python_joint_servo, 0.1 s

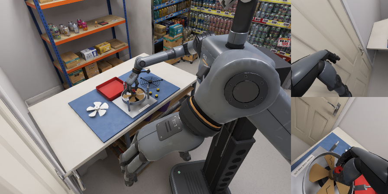R joints -12 60 -2 101 79 -51 -35, 463 -440 133, -2 0 -100, 83 56 -1, 21, tips 18 25 123, 25 62 124, 6 65 124, -13 42 58. L joints -5 88 50 121 94 -97 28, 427 416 616, 0 0 -100, -100 0 0, 96, tips 17 13 122, 29 -106 123, 6 -107 125, -18 -107 121. Torso joints 864. Base. Camera 459 602 946, -6 -76 -65, -99 12 -5
right.servo_j([-0.215, 1.050, -0.040, 1.769, 1.376, -0.885, -0.605])
right.gripper.move(0.021)
right.move_thumb(0.018, 0.025, 0.123)
right.move_index(0.025, 0.062, 0.124)
right.move_middle(0.006, 0.065, 0.124)
right.move_ring(-0.013, 0.042, 0.058)
left.servo_j([-0.090, 1.532, 0.876, 2.110, 1.635, -1.701, 0.497])
left.gripper.move(0.096)
left.move_thumb(0.017, 0.013, 0.122)
left.move_index(0.029, -0.106, 0.123)
left.move_middle(0.006, -0.107, 0.125)
left.move_ring(-0.018, -0.107, 0.121)
torso.move(0.864)
base.move(0.000, 0.000, 0.000)

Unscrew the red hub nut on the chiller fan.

right.servo_j([-0.030, 1.066, -0.095, 1.564, 1.657, -1.154, -1.161])
right.gripper.move(0.007)
right.move_thumb(0.017, 0.040, 0.119)
right.move_index(0.025, 0.057, 0.122)
right.move_middle(0.006, 0.057, 0.121)
left.servo_j([-0.089, 1.539, 0.871, 2.108, 1.637, -1.696, 0.499])
